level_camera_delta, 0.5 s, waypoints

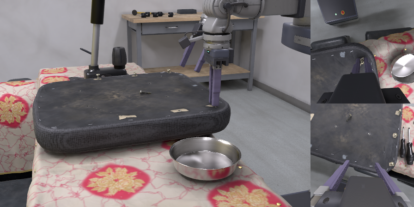R 114 261 1158, -41 88 -22, -47 0 88, 80. L 150 288 874, 0 100 0, 16 0 -99, 12. Camera 378, 0 32 95, 100 1 0

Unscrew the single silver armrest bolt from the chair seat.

R500500500500500500500 L500500500500537500515
